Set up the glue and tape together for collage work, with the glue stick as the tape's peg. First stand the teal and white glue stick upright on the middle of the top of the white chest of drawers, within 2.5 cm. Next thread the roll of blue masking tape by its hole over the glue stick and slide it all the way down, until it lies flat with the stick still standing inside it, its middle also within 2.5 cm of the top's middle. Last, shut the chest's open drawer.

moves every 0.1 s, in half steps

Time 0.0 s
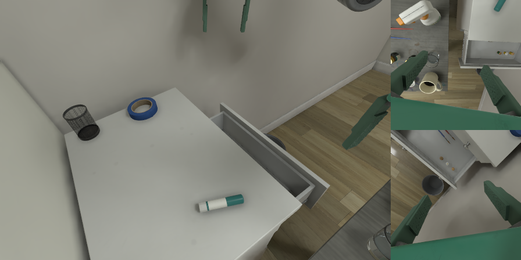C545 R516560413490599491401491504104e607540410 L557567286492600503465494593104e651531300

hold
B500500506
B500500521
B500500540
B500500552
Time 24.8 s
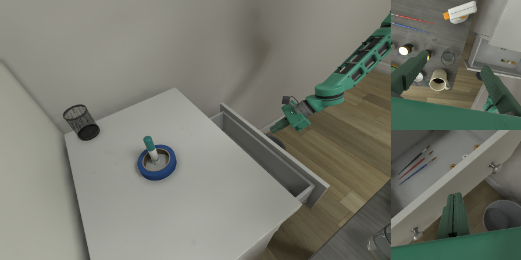C545 R559659391428569497495499600000e669553428 L571567269492600502449494586104e661531299

R487556494498504502500
R491530495
hold
hold
hold
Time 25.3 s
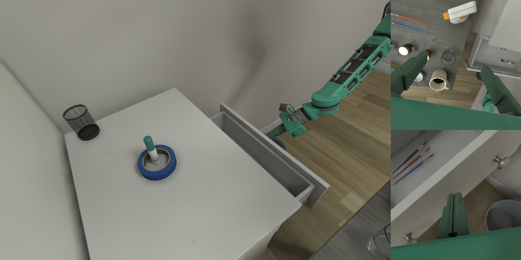C545 R558665390427568498497500600000e664557427 L571567269492600502449494586104e661531299

hold
R484500490
R469500481
R451498469
R446500466
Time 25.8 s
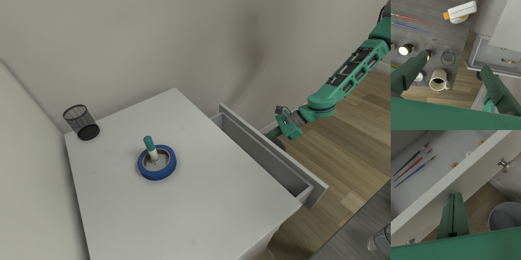C545 R552665386427569498497500600000e661560425 L571567270492600502449494586104e661531299

R424498453
R406498444
R399496437
R397496437
R399496439
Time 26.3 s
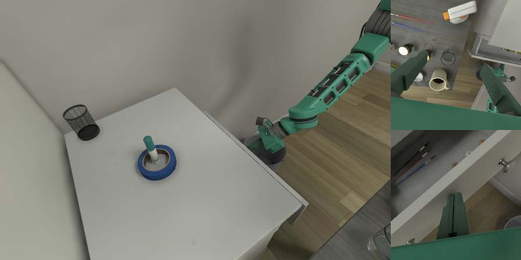C545 R531665373427569498497500600000e646568416 L571567270492600502449494586104e661531299

R399496439
R404496440
R408496444
R424496453
R440498463
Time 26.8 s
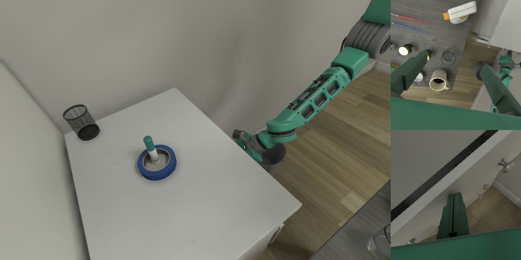C545 R509665359427568498497500600000e626573404 L571567269492600502449494586104e661531299

R460500476
R473502484
R478502487
R480502487
R478498487
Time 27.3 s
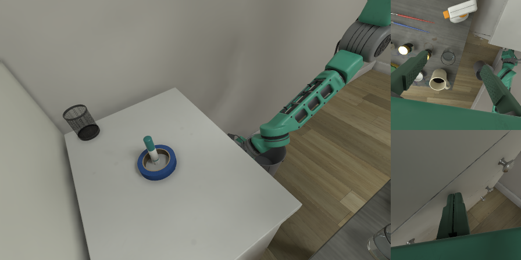C545 R505665357428569498497500600000e619573400 L572567270492600502449494586104e661531299

hold
hold
R498496498
R520494513498500502540
R554488532500500502540
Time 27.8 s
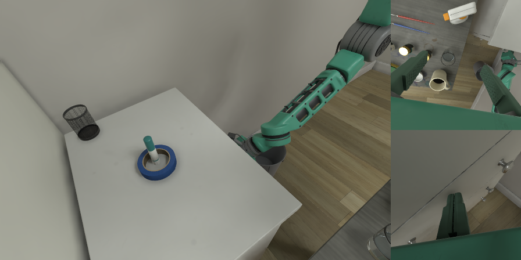C545 R506664357427568497497501600000e621574401 L571567269492600502449494586104e661531299

R585488553502500500540
R594476558500500500540
R581462550500500500540
R560462537500500500540
R543472528500500500540
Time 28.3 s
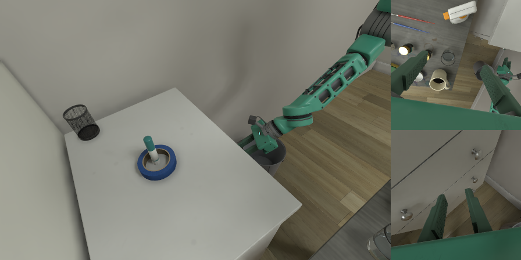C545 R526657369427568498497500600039e641569414 L571567269492600502449494586104e661531299

R523486515500500500540
R507494505500500500540
R500498500500500500540
R500500500500500500540
R502502500500500500533
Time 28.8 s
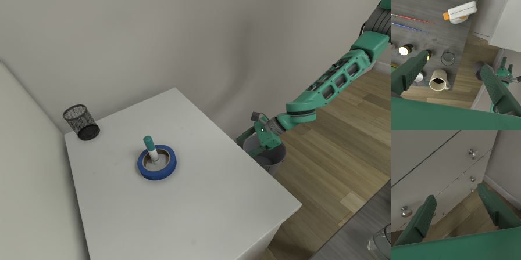C545 R527656371427568498497500600084e645568416 L571567269492600502449494586104e661531299

hold
R500500500
hold
hold
hold
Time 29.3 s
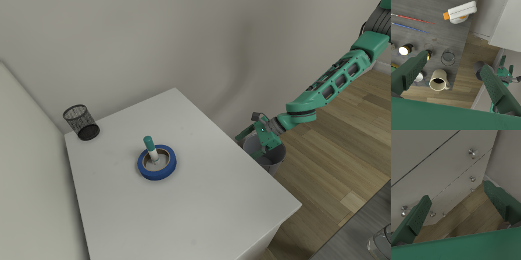C545 R527656371427568498497500600103e645568416 L571567269492600502449494586104e661531299

hold
hold
hold
hold
hold
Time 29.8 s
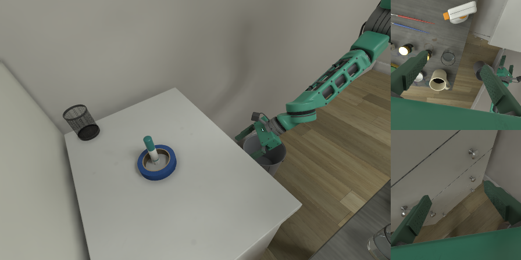C545 R527656371427568498497500600103e645568416 L571567269492600502449494586104e661531299

done
